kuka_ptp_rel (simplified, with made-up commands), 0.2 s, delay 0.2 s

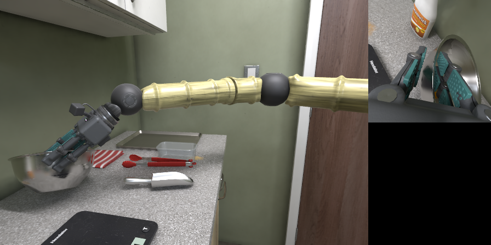R joints 93 -15 89 67 95 35 -11, 686 609 151, 10 81 -58, 99 -2 13, 24. Torso joints 622. Camera 101 579 354, 84 -49 -24, -52 -86 -3

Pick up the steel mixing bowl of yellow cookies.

PTP_REL {A1 -0.42, A2 -0.26, A3 -0.21, A4 -0.39, A5 -0.11, A6 -0.22, A7 -0.25}
GRIP(0.0)
